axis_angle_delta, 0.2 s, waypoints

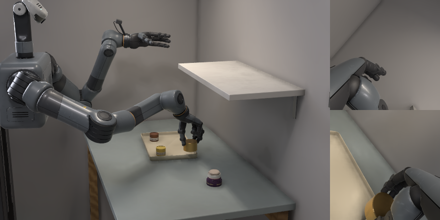R 684 -17 80, 0 0 -100, 84 54 0, 47, tips 15 16 124, 26 79 125, 6 81 124, -13 42 57. L 584 236 454, 76 -64 -11, -65 -76 -5, 96, tips 17 13 122, 29 -106 124, 6 -107 125, -18 -107 121. Camera 403 -1861 754, 9 96 -28, 100 -10 0

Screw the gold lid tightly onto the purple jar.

right position: 1.4 -5.0 0.9; rotation: -0.06 -0.08 -0.99 2.4; gripper: 3.3; thumb: 0.8 5.4 -2.5; index: -0.3 -3.0 -0.9; middle: 0.0 -3.1 -1.1; ring: 0.0 0.0 0.0
left position: 0.0 0.0 0.0; rotation: 0.18 0.07 0.98 0.1
